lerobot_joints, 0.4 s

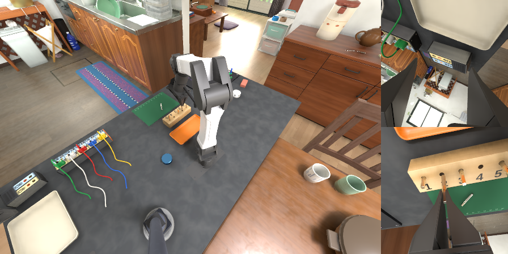R joints -21 1 110 53 82 -25, 346 -408 89, 30 2 -95, -8 100 0, 5. L joints -28 -20 131 42 55 -20, 316 339 106, 60 -33 -73, 12 94 -32, 75. Camera -105 -51 638, 45 -41 -79, -68 -73 0
{"right_j1.pos": -21.5, "right_j2.pos": 1.4, "right_j3.pos": 110.0, "right_j4.pos": 52.7, "right_j5.pos": 82.3, "right_j6.pos": -25.2, "right_grip.pos": 6, "left_j1.pos": -27.8, "left_j2.pos": -20.1, "left_j3.pos": 130.8, "left_j4.pos": 41.9, "left_j5.pos": 55.3, "left_j6.pos": -19.5, "left_grip.pos": 100}

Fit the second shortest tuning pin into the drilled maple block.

{"right_j1.pos": -21.6, "right_j2.pos": 1.4, "right_j3.pos": 111.0, "right_j4.pos": 52.0, "right_j5.pos": 82.3, "right_j6.pos": -25.6, "right_grip.pos": 0, "left_j1.pos": -27.8, "left_j2.pos": -20.1, "left_j3.pos": 130.8, "left_j4.pos": 41.9, "left_j5.pos": 55.3, "left_j6.pos": -19.5, "left_grip.pos": 100}
